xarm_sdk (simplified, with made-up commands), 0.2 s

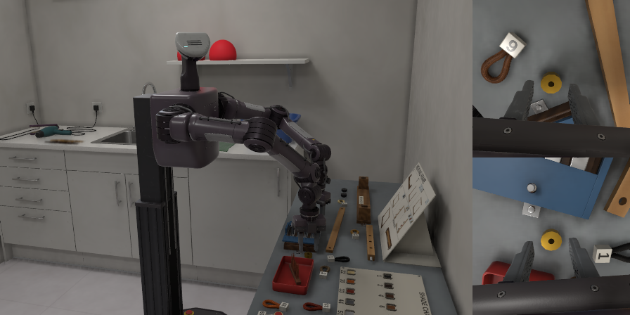R 511 -56 41, 0 0 -100, 94 35 0, 44. L 511 237 41, 0 0 -100, 87 -50 0, 44. Base. Camera 662 -1529 768, -26 93 -25, 96 27 -2
right.set_servo_cartesian([511.1, -55.6, 41.4, -179.9, -0.1, 110.2])
right.set_gripper_position(343)
left.set_servo_cartesian([510.7, 236.7, 40.9, 180.0, -0.2, 60.1])
left.set_gripper_position(342)
base.move(0.0, 0.0, 0.0)

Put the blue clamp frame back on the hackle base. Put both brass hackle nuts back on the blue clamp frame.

right.set_servo_cartesian([510.8, -55.8, 25.3, -179.9, -0.1, 110.2])
left.set_servo_cartesian([510.9, 236.6, 25.0, 180.0, 0.4, 60.7])
